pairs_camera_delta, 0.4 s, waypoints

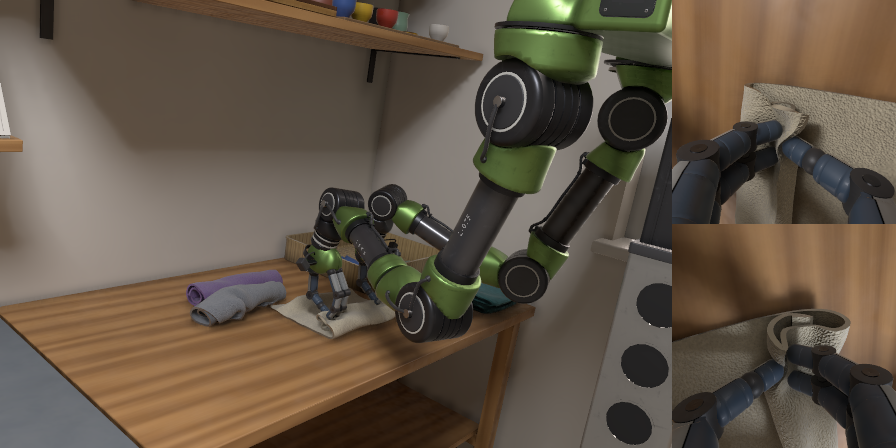R 99 177 1451, 13 99 0, 70 -9 -71, 2, tips 0 -9 143, 12 11 145, -12 10 145. L -15 191 1318, 12 99 0, -77 10 63, 0, tips 0 7 142, 12 -10 145, -12 -10 145. Base. Camera 533, 13 -96 -23

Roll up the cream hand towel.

R: position x=-4 y=-1 z=+4 rotation rx=+1.5 ry=-0.2 rz=+1.6 grip=+28 thumb thumb_x=+0 thumb_y=-13 thumb_z=+3 index index_x=+0 index_y=+14 index_z=+2 middle middle_x=+0 middle_y=+16 middle_z=+2 | L: position x=-4 y=-2 z=+4 rotation rx=+1.6 ry=-0.1 rz=+1.4 grip=+26 thumb thumb_x=+0 thumb_y=+15 thumb_z=+4 index index_x=+0 index_y=-11 index_z=+2 middle middle_x=+0 middle_y=-11 middle_z=+2 | base forward=+0 left=+0 turn_left=+0.0
